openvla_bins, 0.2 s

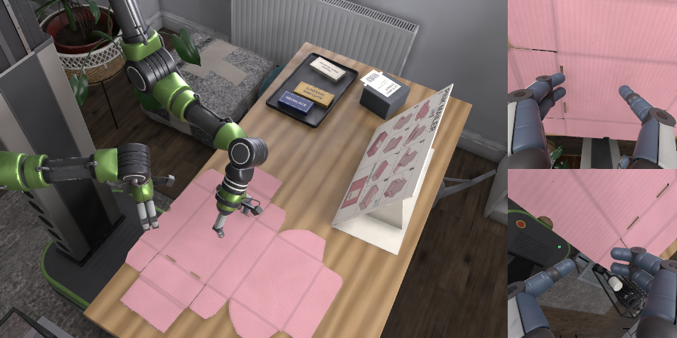R -278 137 1203, 7 83 55, 29 51 -81, 47, tips 0 -33 130, 12 31 131, -12 31 131. L -59 138 1210, -2 58 81, -57 66 -49, 78, tips 0 49 145, 12 -47 147, -12 -47 147. Base. Camera 1900, 3 -60 -80

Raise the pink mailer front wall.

129 129 134 128 127 127 95 128 128 128 128 128 128 128 128 128 130 129 134 128 127 127 159 128 128 128 128 128 128 128 128 128 128 128 128
